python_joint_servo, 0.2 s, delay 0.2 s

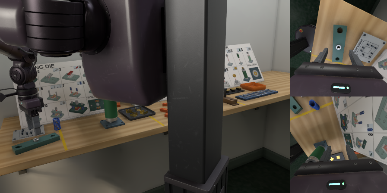R joints 117 41 -121 93 -76 19 91, 525 -243 182, 0 0 -100, 74 -67 0, 48. L joints 99 19 -115 89 -68 9 55, 500 77 68, 0 1 -100, 97 -25 0, 70. Torso joints 779. Base. Camera -301 493 399, 55 -79 -28, -83 -56 -5
right.servo_j([2.044, 0.710, -2.108, 1.619, -1.334, 0.338, 1.586])
right.gripper.move(0.048)
left.servo_j([1.728, 0.337, -2.012, 1.551, -1.188, 0.149, 0.963])
left.gripper.move(0.070)
torso.move(0.779)
base.move(0.000, 0.000, 0.000)

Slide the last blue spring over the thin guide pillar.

right.servo_j([2.043, 0.709, -2.109, 1.617, -1.334, 0.339, 1.585])
left.servo_j([1.689, 0.332, -2.027, 1.527, -1.156, 0.124, 0.947])
